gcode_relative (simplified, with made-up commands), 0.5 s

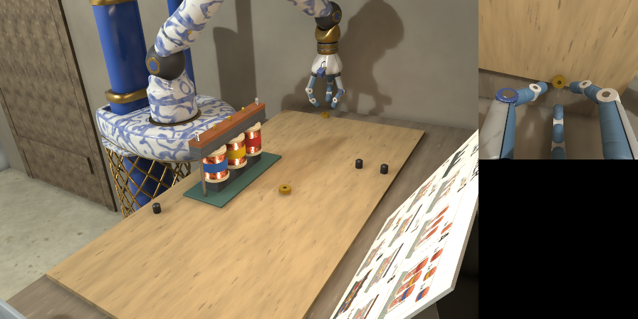R 367 349 62, -1 0 -100, -99 11 1, 42, tips 0 -29 147, 25 15 146, -25 14 147. Base. Camera 1045 -655 498, -66 60 -46, 70 71 -9

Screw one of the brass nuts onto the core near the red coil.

G91 G1 X1.0 Y-6.6 Z-24.4 A0.0 B0.0 C0.0 S42.5
